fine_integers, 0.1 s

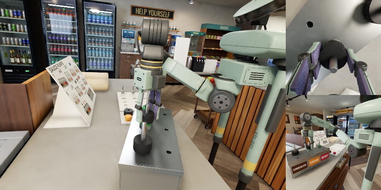R 580 235 171, 0 0 -100, 76 65 1, 46. Base. Camera 608 688 397, -2 -94 -34, -100 -1 8
58041,23499,17101,13136,28515,86,4583,0,0,0

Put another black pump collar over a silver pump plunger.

58196,23342,17104,13148,28522,-1,3701,-10,-1,-1
